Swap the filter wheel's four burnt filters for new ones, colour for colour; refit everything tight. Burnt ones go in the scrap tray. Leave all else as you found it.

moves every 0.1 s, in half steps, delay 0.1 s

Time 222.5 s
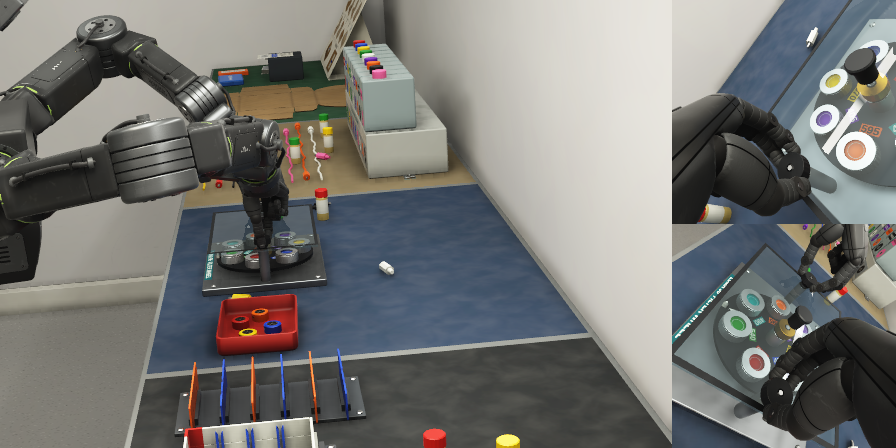C517 R461630666499600500506500600017t510524604i519554605m504554605r491536547l482535543e439575573 L458630716500600500404500527017t515476604i521447605m506447605r491464547l482465543e386567777

hold
L499498497500502500500
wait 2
Rt508524490i499488496m501489495 L498500499500500500500t497476491i498510496m499510495
R498498499500502500500t503509498i500496499m500496499 L498500499500498500500t499492498i499503499m500504499
R498498499500504500500t500499500i500501500m499500500 Lt500501500i500499500m500499500
R498496499i499501500m499501500 L497496498500496500500t500501500i500499500
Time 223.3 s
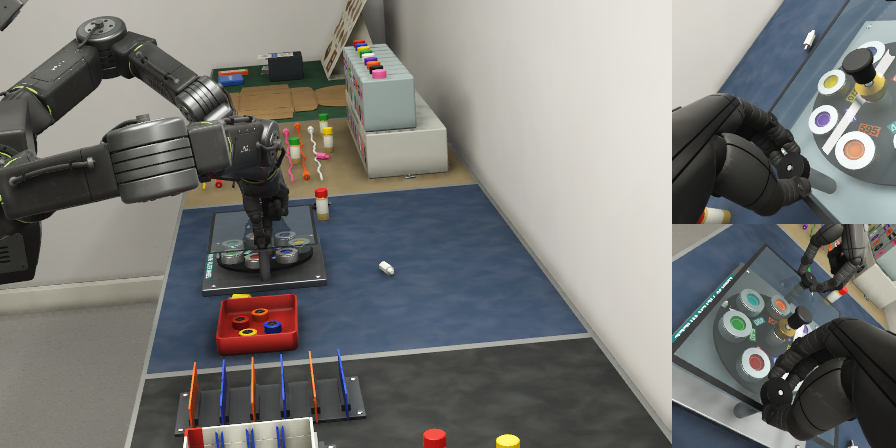C517 R461630666499600500507500600018t510524604i520554605m504555605r491536547l482535543e438575573 L458630716500600500404500528018t515477604i521446605m505447605r491464547l482465543e386567777

R498484499500504500500t500499500i499502500m500501500 L497484498t499501500i500498500m500498500
R498466496t500498500i499502500m500502500 L496466499t499502500i500498500m500498500
R496446485500508500500t501494500i499505500m500505500r500499501l500500501 L489446509t499505500i500495500m500494500r500501501l500500501e476478503
R491434470500514500500t502489500i500511500m501511500r500498503l500499503 L477434523500502500500t499509500i500490500m500489500l501502502e459478511
R486430445500526500500t502490500r500499505 L461428544t499509500i499490500m500489500r500501505l500502504
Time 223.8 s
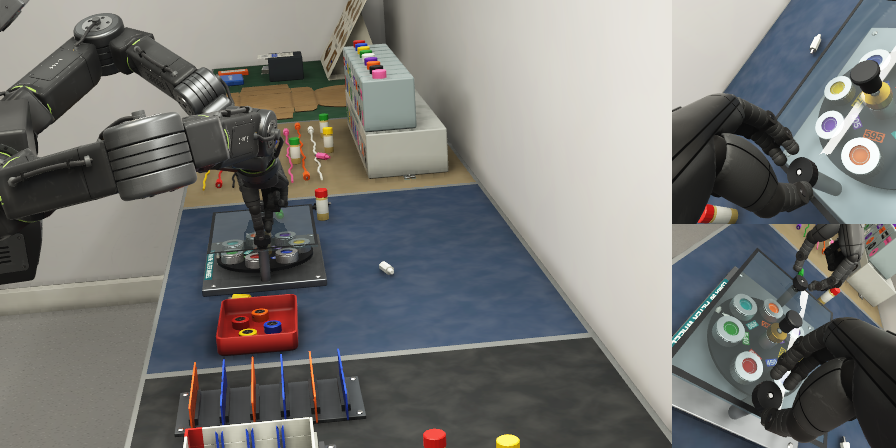C517 R461625665499600500510500600025t510520604i519558605m503558605r491535547l482535543e437573572 L458625717500600500403500526026t515481604i521442605m505443605r491464547l482465543e384565777

R481432424498534499500m502506500l500499504 L446430558t499506500i499493500r500501504l500501503
R480442419498538499500i501502500r500500502e435490432 L443442563500502500500
R481452424498534499500t501499500r500500502 L446452558502504501500t499501500r500500502l501500501
R485464439500528500500l500500501 L459464547l501500501
R490474454499520502500r500500502l501500501 L470476533r500500502l500500501
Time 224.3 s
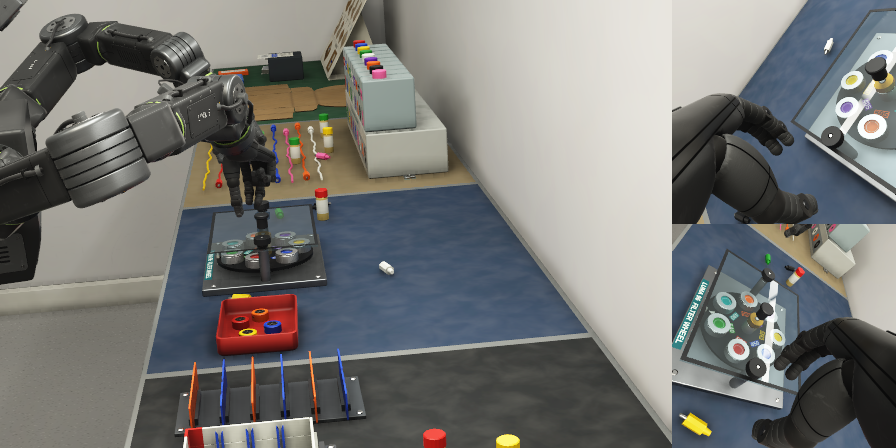C517 R457611650500600500534499594045t512510604i520568605m505568605r491534553l481533548e424570558 L447611728501600500404501528045t513490604i520432605m505432605r491466552l482467547e367566784

R494486474r500500502 L482486519l500500501
R498494489l501500501 Lr500500502l500500501
R499498497498502499500 Ll501500501
Ll500500501
Rl500499501 Lr500500501l500500502
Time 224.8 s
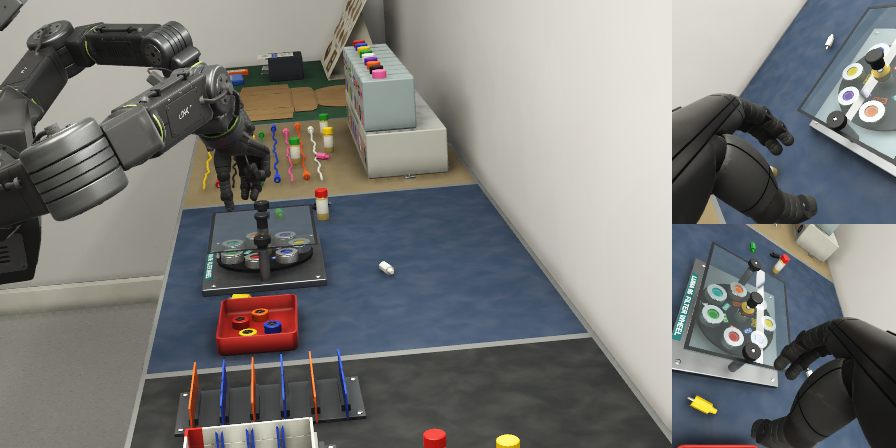C517 R456608644500600500542500591045t513510604i520568605m505568605r491534555l482533549e420571554 L443608733500600500404500529045t513490604i520432605m505432605r492466554l482467548e362568786

hold
hold
hold
hold
hold
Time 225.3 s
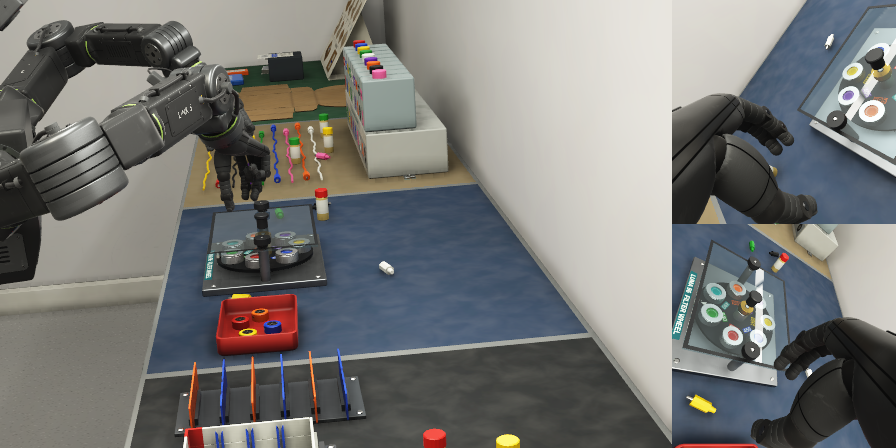C517 R456608644500600500542500591045t513510604i520568605m505568605r491534555l482532550e420571554 L443608733500600500404500529045t513490604i520432605m505432605r492466555l482467550e362568786

hold
hold
hold
hold
hold
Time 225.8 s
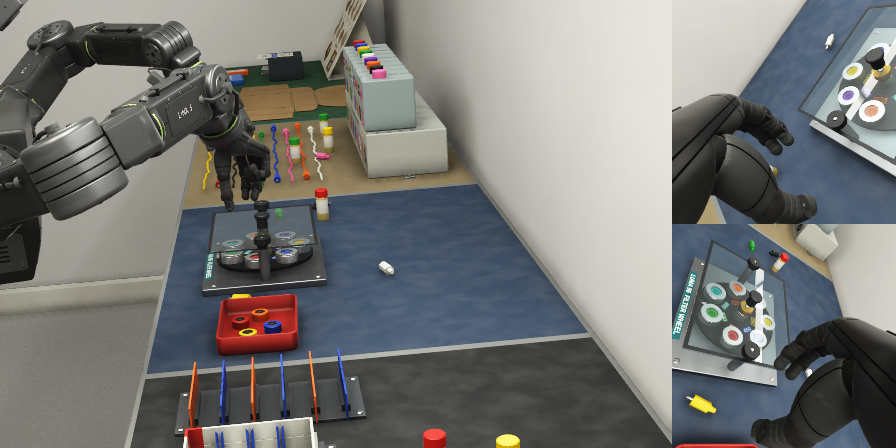C517 R456608644500600500542500591045t513510604i520568605m505568605r491534555l482532550e420571554 L443608733500600500404500529045t513490604i520432605m505432605r492466555l482467550e362568786

done
